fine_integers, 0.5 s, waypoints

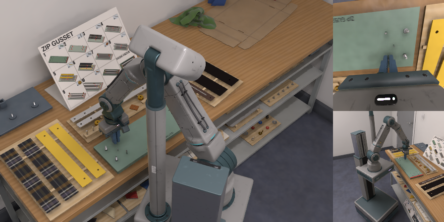R 181 424 42, 1 1 -100, -87 49 -1, 4. Base. Camera -816 -141 1379, 65 23 -72, 34 -94 0
18088,42357,4157,-15877,26977,11,449,0,0,0

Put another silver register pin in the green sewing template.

18091,42375,3703,-15880,26977,27,49,1,1,0
